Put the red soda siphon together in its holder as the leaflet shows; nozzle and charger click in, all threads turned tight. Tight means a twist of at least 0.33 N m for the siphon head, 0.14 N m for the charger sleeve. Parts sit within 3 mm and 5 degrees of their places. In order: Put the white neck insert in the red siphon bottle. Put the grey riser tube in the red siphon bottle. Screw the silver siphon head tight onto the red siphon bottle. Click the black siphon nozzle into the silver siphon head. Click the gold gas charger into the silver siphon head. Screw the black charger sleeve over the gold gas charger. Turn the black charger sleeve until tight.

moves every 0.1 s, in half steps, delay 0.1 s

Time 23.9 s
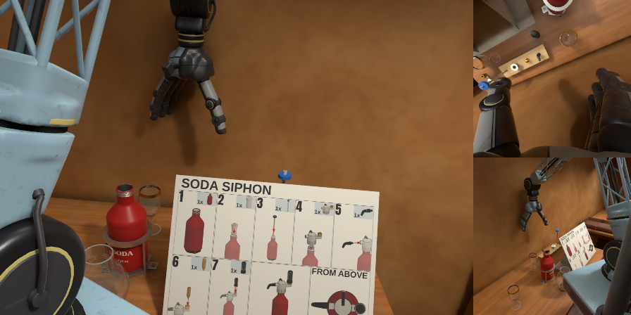C525 R475578472500600499413500549152t500408676i530590678m500590678r470590678e465454371

hold
B500500505
B500500519
R497500500 B500500536
B500500550
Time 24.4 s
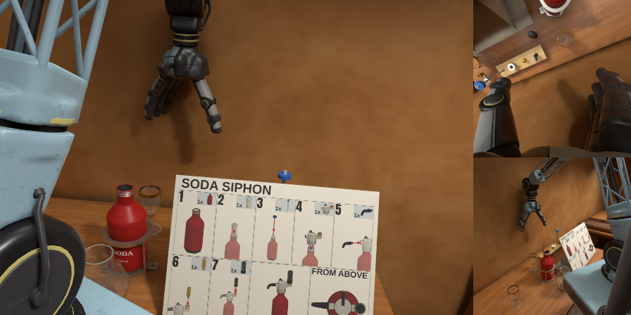C525 R470578473500600499411500546152t500408676i530590678m500590678r470590678e464454372

B500500557
R499500501 B500500557
B500500550
B500500536
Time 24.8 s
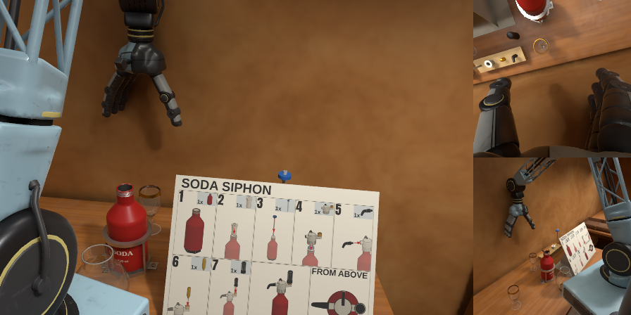C525 R442579477500600499405501531152t500408676i530590678m500590678r470590678e454454376

B500500518
R504498499
hold
R503500500
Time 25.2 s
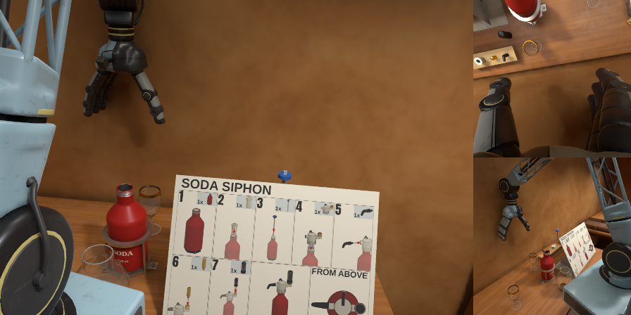C525 R434578477500600499404501526152t500408676i530590678m500590678r470590678e449454377

hold
hold
hold
hold
R501500494
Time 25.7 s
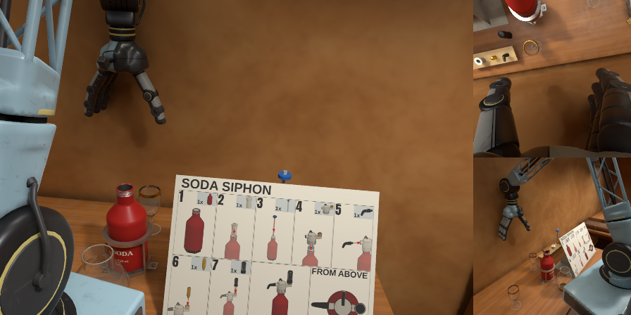C525 R435578477500600499404500526152t500408676i530590678m500590678r470590678e449454377

R499500490
R499500483
R499500480
R500500484
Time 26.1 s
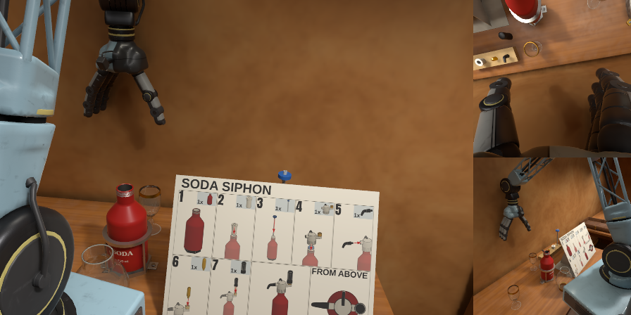C525 R435579475500600499404500526152t500408676i530590678m500590678r470590678e449453375

hold
hold
hold
Ri500502499r500502499
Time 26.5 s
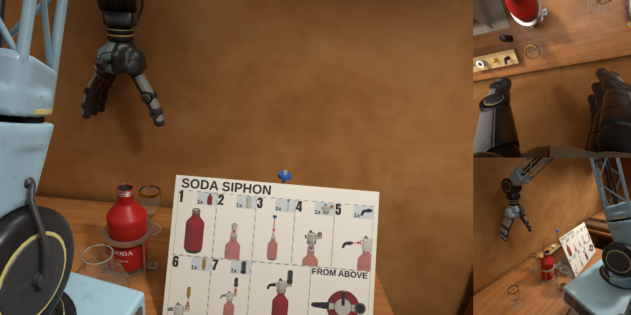C525 R435579473500600499404500526152t500408676i530590678m500590678r470590678e449452373

Ri500511495r500511495
Ri500517491r500517491
Ri500523487r500523487
Ri500521487r500521487
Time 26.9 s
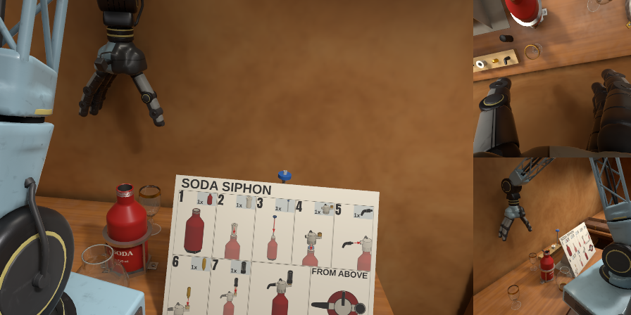C525 R435579473500600499404500526152t500408676i530602672m500590678r470602672e449452374

Ri500518487r500518487
Ri500511491r500511491
hold
hold
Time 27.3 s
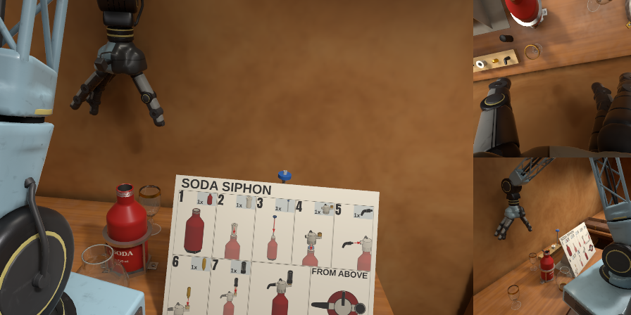C525 R435579473500600499404500526152t500407676i530623658m500590678r470623658e449452374

R513506497500496500500t500504500m500497500
R532518492500490503500t500507500m500493500
R561534483499478506500t500510500m500490500
R586546472501464507500t500510500m500490500
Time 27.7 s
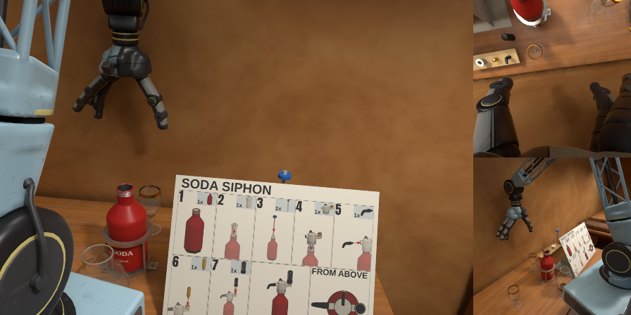C525 R439581472499600499402499521149t500413676i530624657m500585679r470624657e450452374

R603556464499452506500t500510499m500490499
R609562462496444501500t500508499m500490499
R608564464491438492500t500507500m500489500
R607564468489432483500t500506500m500489500
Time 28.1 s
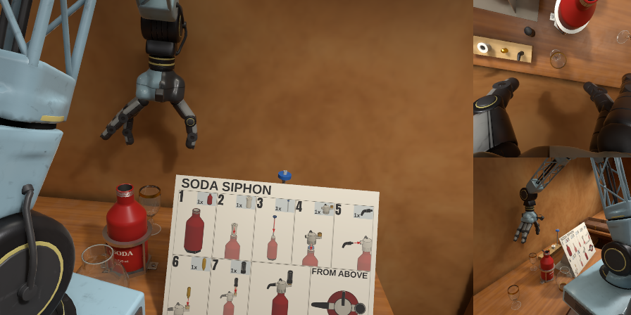C525 R460593464497600496401496485124t500424676i530625657m500572678r470624657e460454374

R604560475488432476500t500507500m500489500
R604558484487432472500t500507500m500489500
R606560493484434469500t500508499m500489500
R610562497484438469500t500508499m500488500
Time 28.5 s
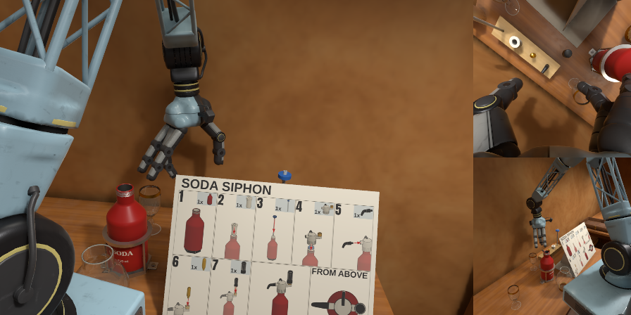C525 R483606460516598490422507438104t500431676i530625657m500559678r470625657e468459380

R612564503484444474500t500509500m500488500
R614564506482450479500t500509500m500488500
R610562507480460483500t500509500m500488500
R596556509480466488500t500509500m500488500
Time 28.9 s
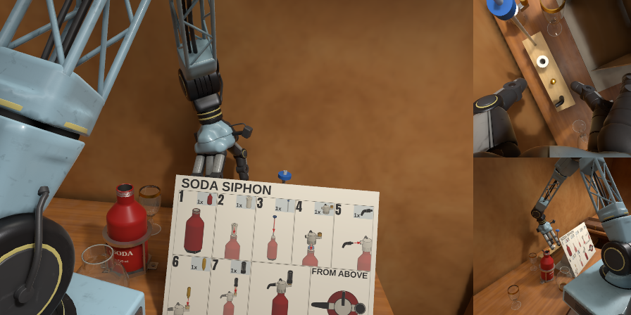C525 R507620460535593488453506412081t500440676i530625657m500545678r470625657e474467391

R568542503482474491500t500509500m500495500
R539528504489482493500t500510500m500495500
R515514503t500511500m500497500
Rt500512500
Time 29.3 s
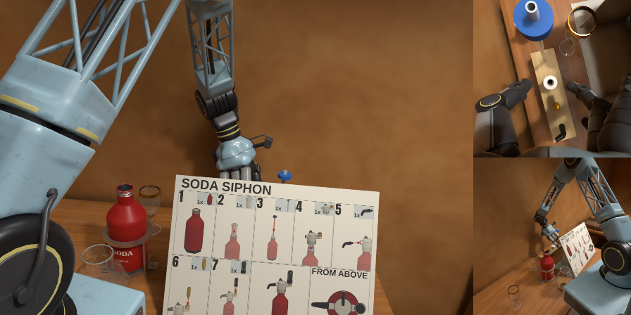C525 R520628460542589484469497405062t500450676i530625657m500536678r470625657e481475399

Rt500512500m500498500
Rt500503500i500499501m500493499r500499501
Rt500511497i500494505m500479494r500495505
Rt500502500i500501500m500501500r500501500
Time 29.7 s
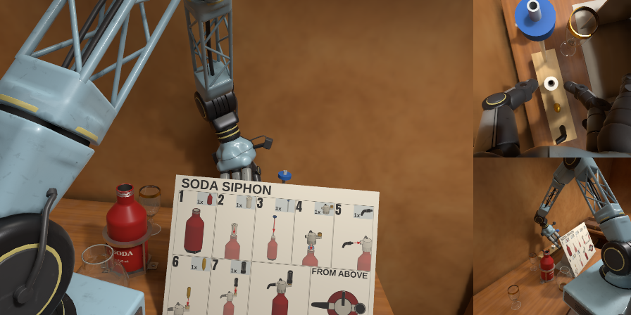C525 R520628461542589484469498405047t500461676i530624657m500531678r470624657e480476399

Rt500503500r500501499
Rm500512503
R500502500m500505501r500502498
R500512500
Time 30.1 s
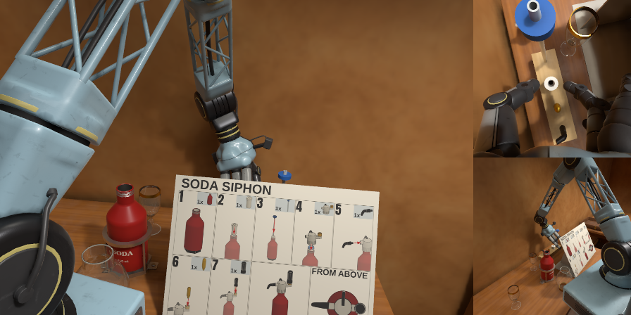C525 R520628461542589484469498405045t500464675i530625657m500533678r470622660e480476399

R500526500
R500542500499498498500
R503548500t500501500m500499500r500502498
R503544500t500504500m500495500
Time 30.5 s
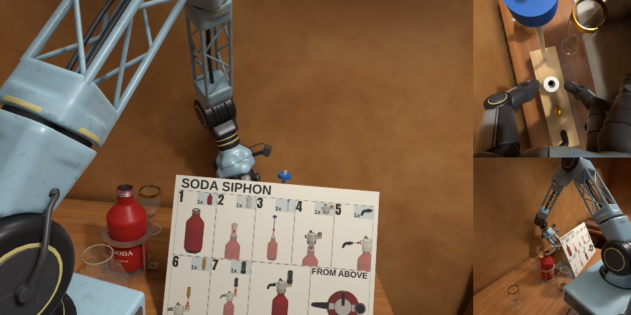C525 R520635461543589484470498405046t500464676i530625657m500533678r470623659e481479402

R502532499
R499518498t500504500m500495500
Rt500504500m500495500
Rt500504500m500495500
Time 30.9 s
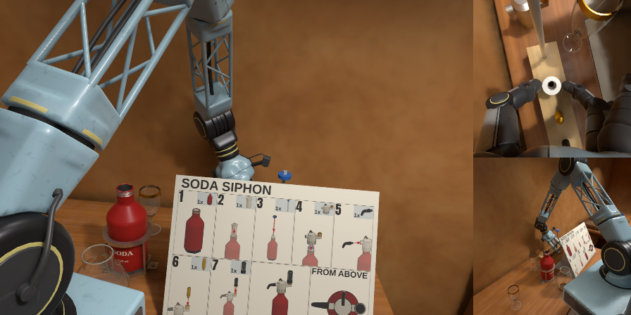C525 R520641460543589484470498405037t500468675i530625657m500528678r470622660e481483407

R502498499t500504500m500495500
Rt500499500m500499500
Rt500503499i500498502m500494498r500502498
Rt500508498i500493506m500487496r500498502
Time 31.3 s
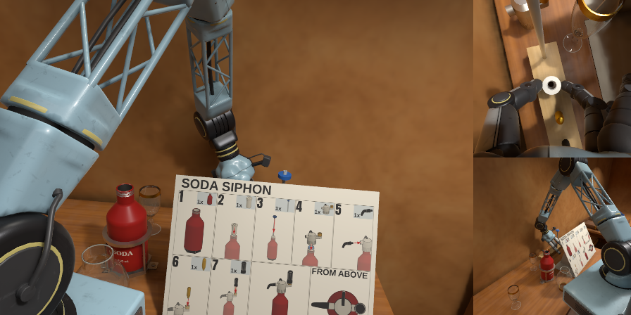C525 R521640460543589484470498405033t500470676i530625657m500526678r470622660e481483407

Rt500512497m500483494r500494505
R500498500i500492506r500492506
R500486500t500512497i500492506m500483495r500492506
R500470500i500492506m500483494r500494504
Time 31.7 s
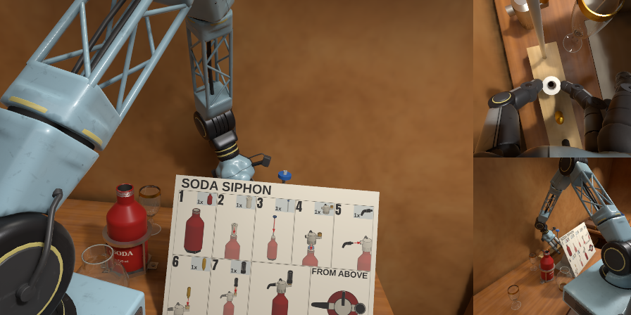C525 R521640460543589484470498405029t500471675i530617663m500524678r470613667e481483406

R500454500i500492505r500498501
R497442500i500492505
R486426502501496502500i500492505r500502498
R469414503501490502500i500492505
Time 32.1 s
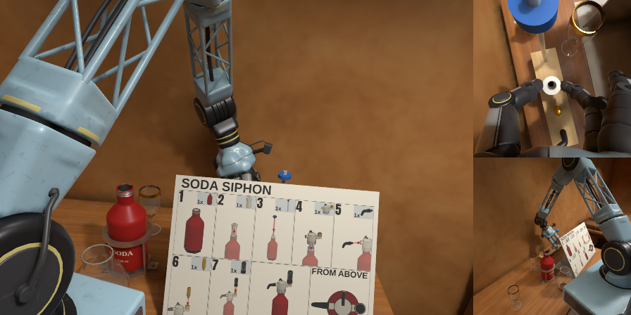C525 R520630461543589485470498405029t500472676i530607670m500524678r470604673e480478402

R447404505501486502500i500492505
R431402505498484501500
R419404505497486503500
R412408503494490502500
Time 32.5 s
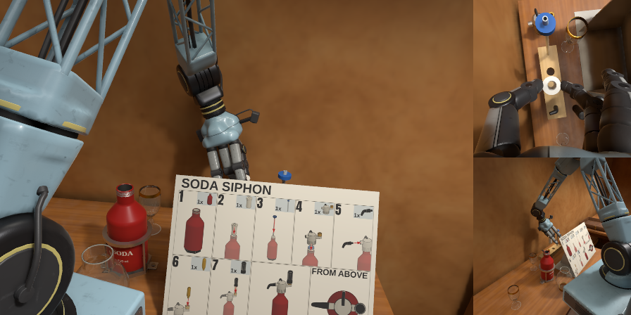C525 R508610462544589490480499402029t500472676i530599675m500524678r470602674e473466390

R406416500493494504500
R400422495491500502500
R395432483490506501500
R390442472492512499500
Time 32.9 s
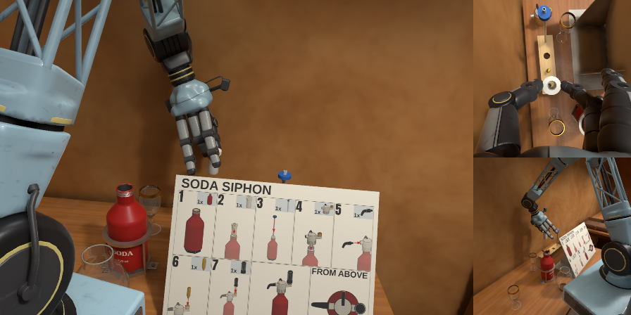C525 R485590460543589486483493402029t500472676i530598676m500524678r470602674e461456379

R389454457493516501500
R390464446496516501500
R394476435500516500500
R399486426502516499500
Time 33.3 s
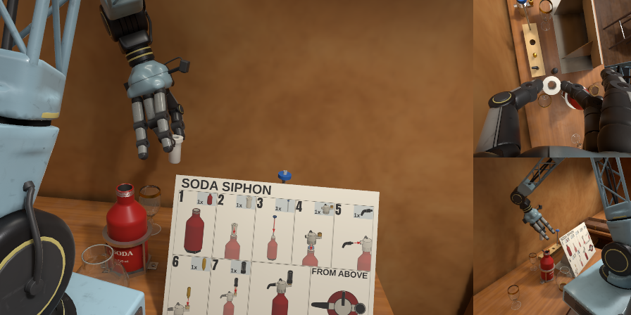C525 R463582449542589481472492404029t500472676i530598676m500524678r470602674e452452371

R409496422506514498500
R423502429507510499500
R445508447507504499500
R467510467
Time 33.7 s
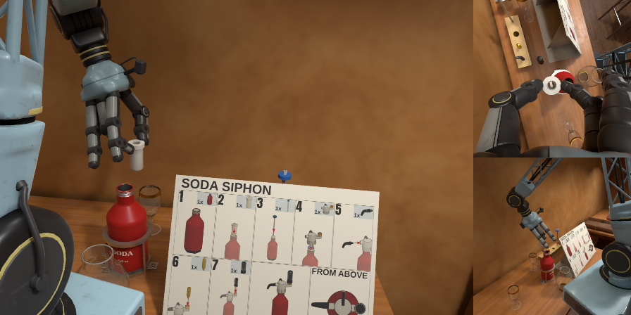C525 R447582436542589482466497406029t500472676i530598676m500524678r470602674e446448363

R487510485500502500500
R497504497
hold
hold
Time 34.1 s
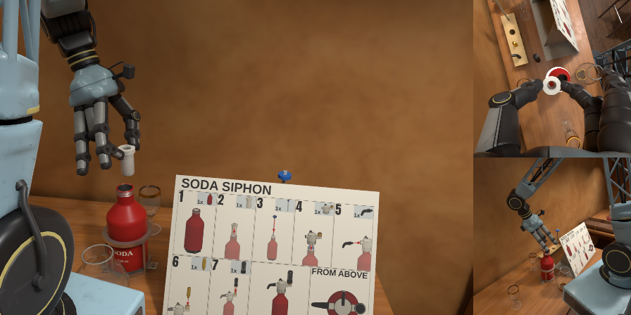C525 R445583433542589483466499406029t500472676i530598676m500524678r470602674e444447361

hold
R501502489
R501504476
R500504466
R502506465
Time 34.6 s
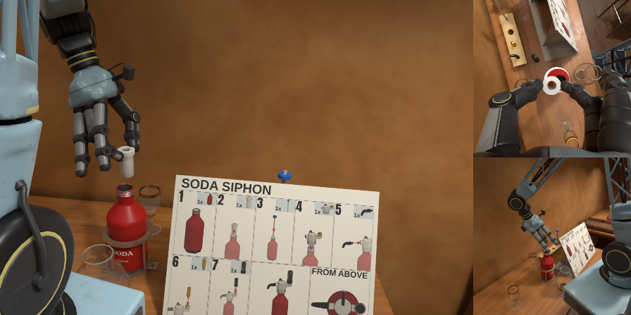C525 R445584431542589483465498406029t500472676i530598676m500524678r470602674e444447359

R501510470
R501514479498500501500
R499516490
R500518497
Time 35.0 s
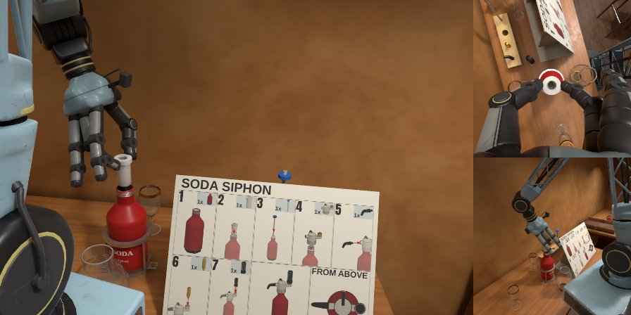C525 R445586425542589483466498406029t500472676i530598676m500524678r470602674e443446355

R501526502
R500538500
R500550500
R500552500
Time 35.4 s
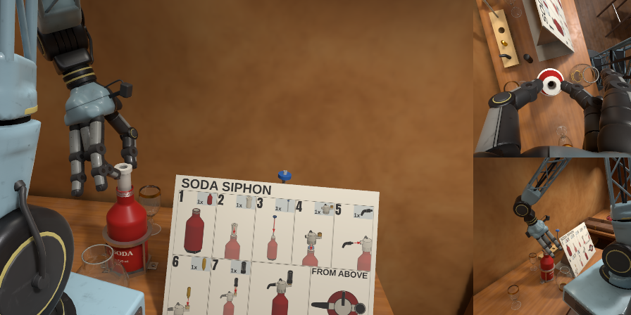C525 R445591424542589482465498406029t500472676i530598676m500524678r470602674e444447360

R499542498
R500526500
R500510500
R500502500
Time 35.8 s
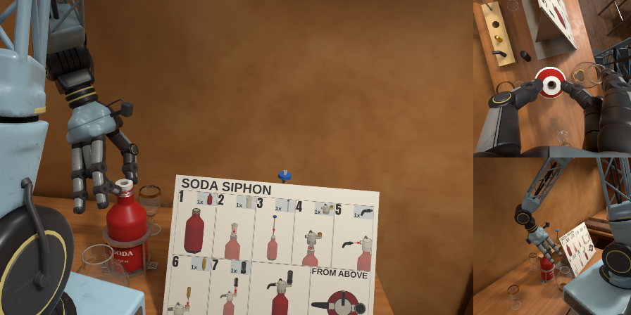C525 R445600424542589482465498406029t500472676i530598676m500524678r470602674e445450368

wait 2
Rt500506498m500491497r500503498
R500498500t500499500m500499500r500501500
Rm500501500
Rt500499500
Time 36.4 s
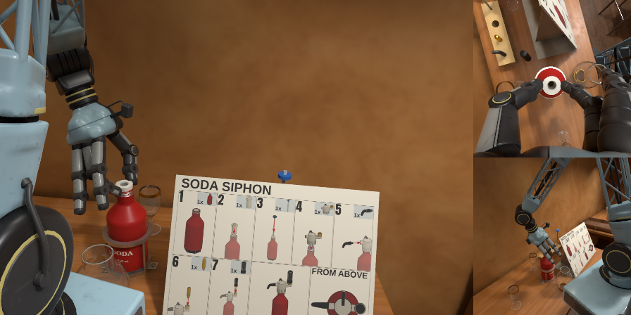C525 R445600424542589482466498406030t500471676i530598676m500525678r470601675e445450368

Rm500501500
R498496501t500499500i500502499m500501500
R493484504t500495500i500506497m500506500r500505497
R491472505500502500500t500492500i500514491m500509500r500513491
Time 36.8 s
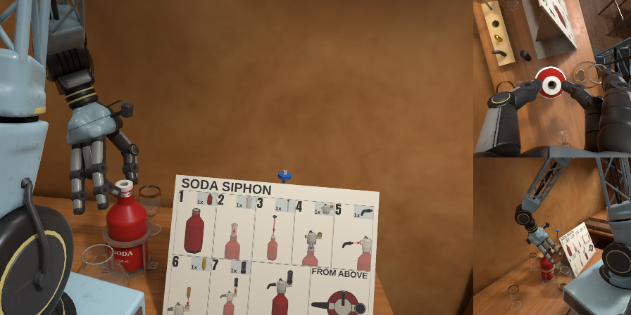C525 R445600425542589482466498406034t500469676i530599675m500527678r470603674e445449367

R507464512501514504500t500494500i500519488m500506500r500511493
R534462521502526509500t500498500i500517488r500514489
R574466532505540512500i500513490r500511491
R604476538506548513500i500508493r500509492
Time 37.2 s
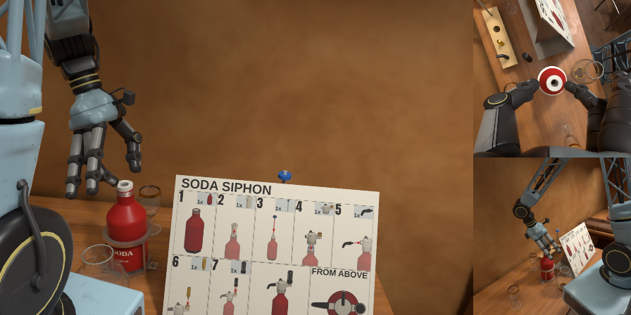C525 R447593427537590480457497410047t500464676i530616664m500534678r470615666e446448364

R624486540507552515500r500509492
R628492541509550514500r500505496
R627498543512550511500r500505496
R625502544513548510500i500501499r500505496
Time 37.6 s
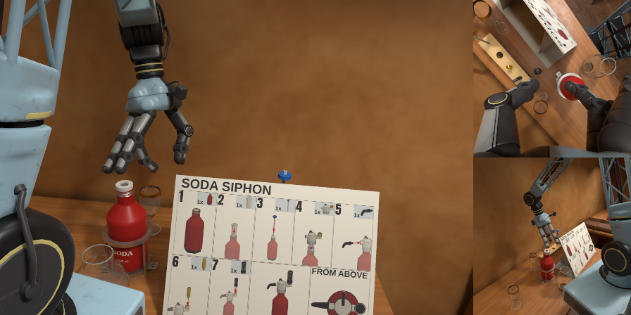C525 R473589437517595474425495434046t500464676i530624657m500534678r470621660e459450366

R625504547515548508500
R625504547517546504500
R624506545518544503500r500501499
R622506544517544502500
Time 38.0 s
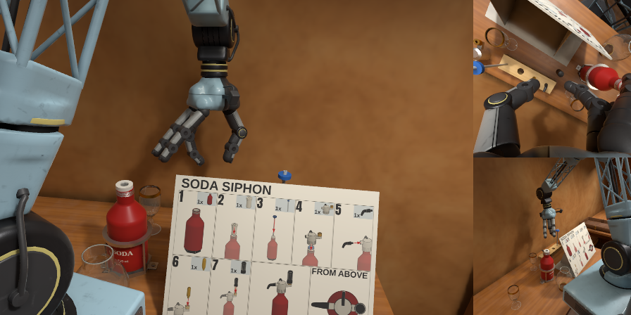C525 R496590445504598479408495460046t500464676i530625657m500534678r470625657e468454370

R622506544517544502500
R621508542518542500500
R613508536519540497500
R600510529516536497500
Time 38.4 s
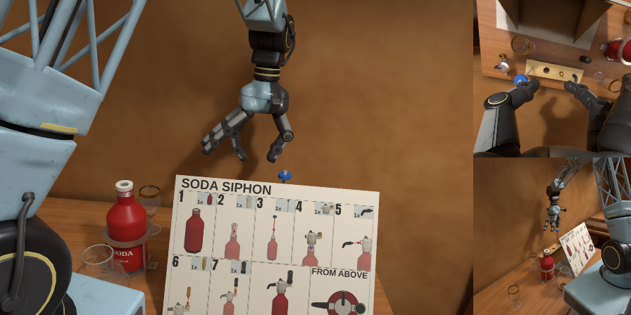C525 R521592455497599490400496491046t500464676i530625657m500534678r470625657e480460374

R570510522513530497500
R541510512509520498500
R515506506506510498500
hold
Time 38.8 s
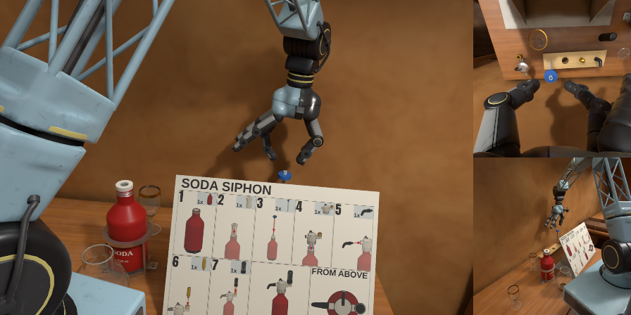C525 R538594460497600499401497513046t500464676i530625657m500534678r470625657e487464377

hold
hold
hold
hold
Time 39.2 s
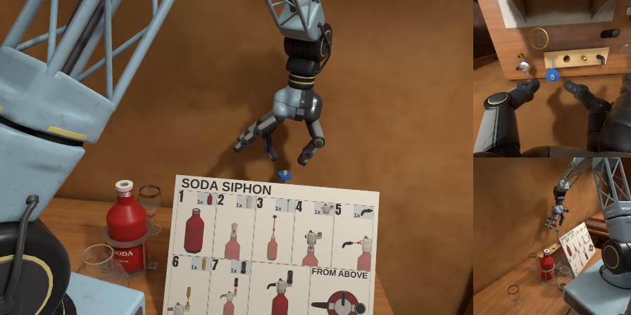C525 R538594460498600501401498515046t500464676i530625657m500534678r470625657e487464376

R497512500
R497526500
R497542500
R497548500t500502500m500498500
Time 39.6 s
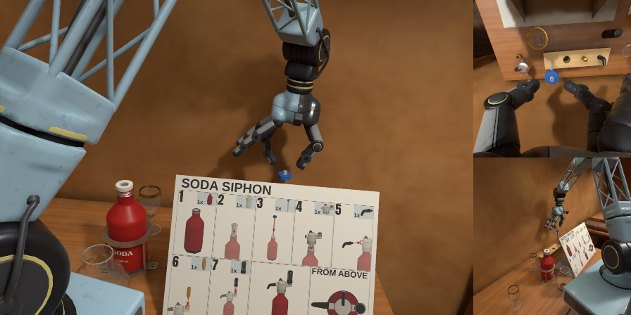C525 R538598460498600500401498515046t500464676i530625657m500534678r470625657e488464377

R497544500t500505500m500494500
R497534500
R500518500t500505500m500494500
Rt500505500m500494500
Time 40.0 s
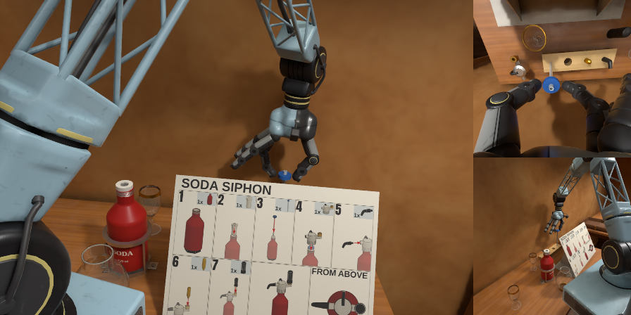C525 R537607460498600500401498515036t500468676i530625657m500528678r470625657e490467381

Rt500505500m500494500
Rt500505500m500494500
Rt500502500m500496499r500499500
Rt500505498i500496504m500490496r500495504
Rt500510496i500493506m500483493r500493506
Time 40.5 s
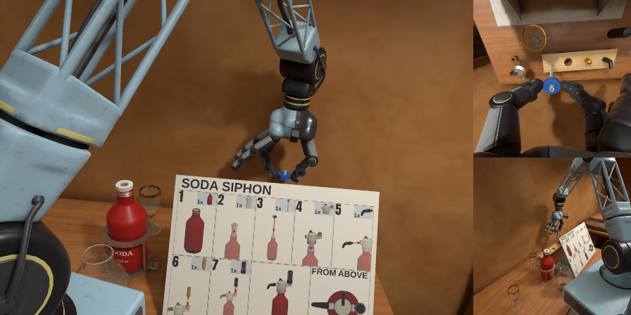C525 R537607460498600501401498515030t500471676i530625657m500525679r470624657e490467381

Rt500511496i500493506m500482493r500492506
R499496498t500512496i500492506r500492506
R499484498i500492506r500492506
R500468500i500492506r500492505
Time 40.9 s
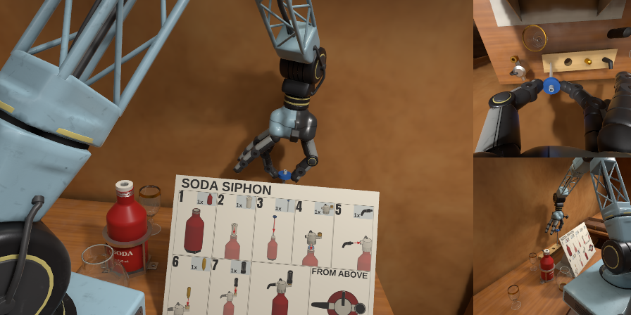C525 R537606460498600501401498515028t500472675i530615665m500523678r470614665e490467380

R500450500i500492505r500492505
R494440499i500492505r500492505
R474436491i500492505r500492505
R448434481i500492505r500492504
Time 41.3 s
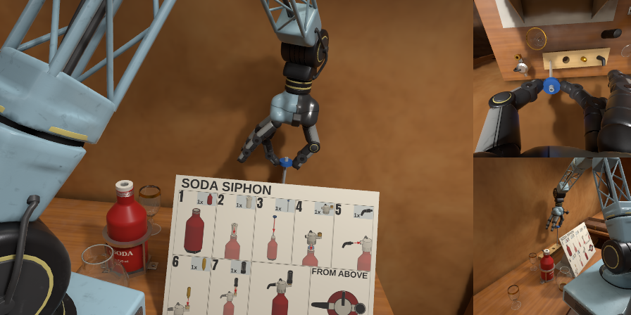C525 R537596460498600501401498515028t500472675i530606670m500523678r470606671e488464377

R418434467i500493504r500491504
R397436461
R389438457
R388438456498502501500
